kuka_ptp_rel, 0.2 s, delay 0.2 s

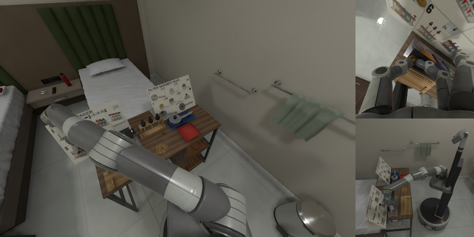R joints -66 63 -19 42 -10 91 54, 444 648 153, 1 1 -100, 88 -47 0, 6, tips 0 -16 173, 30 99 174, 0 13 175, -30 98 175. Torso joints 761. Base. Camera 18 149 823, 67 -6 -74, -8 -100 0

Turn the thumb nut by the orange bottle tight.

PTP_REL {A1 0.14, A2 -0.62, A3 -0.03, A4 -0.13, A5 -0.25, A6 0.22, A7 -0.61}
GRIP(0.0)
SET_thumb({thumb_x 0.0, thumb_y 1.6, thumb_z -0.5})
SET_middle({middle_x 0.0, middle_y -2.1, middle_z -1.5})
SET_ring({ring_x 0.0, ring_y 0.5, ring_z -1.0})
